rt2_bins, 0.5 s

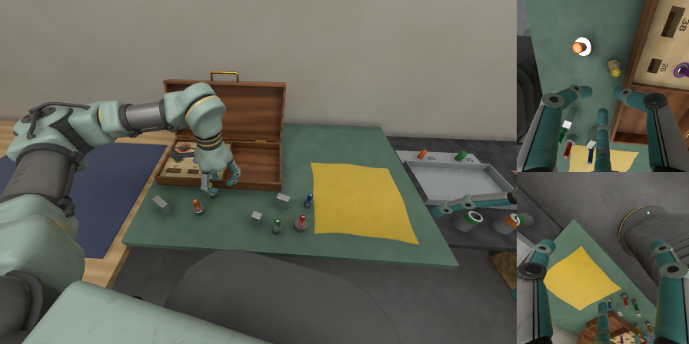R 335 -333 1058, 0 1 -100, -50 87 1, 142, tips 0 -82 147, 71 41 147, -71 41 147. L 418 217 942, 0 0 -100, 66 75 0, 36, tips 0 26 147, 23 -13 147, -23 -13 146. Base. Head 15 48. Camera 101 19 1388, 64 17 -75, 25 -97 0

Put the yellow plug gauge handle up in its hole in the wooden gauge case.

0 128 128 128 128 128 128 0 128 128 128 128 128 128 128 128 128 131 142 128 128 127 128 190 128 128 128 128 128 128 128 128 128 128 128 128 128 128
